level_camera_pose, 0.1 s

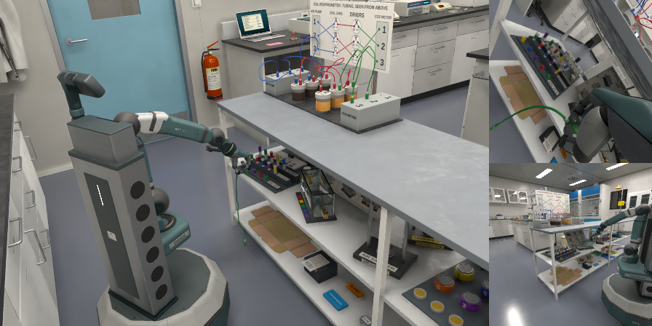R -67 813 1538, 12 98 -15, 76 1 65, 2, tips 18 34 106, 18 57 107, 6 45 63. Base. Camera 1437, -4 44 90, 100 8 0
R483703634512598485576501565002t500500500i500500500m500500500 B500500500

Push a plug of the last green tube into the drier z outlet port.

R481701639513598487573500568000t501508496i502492495
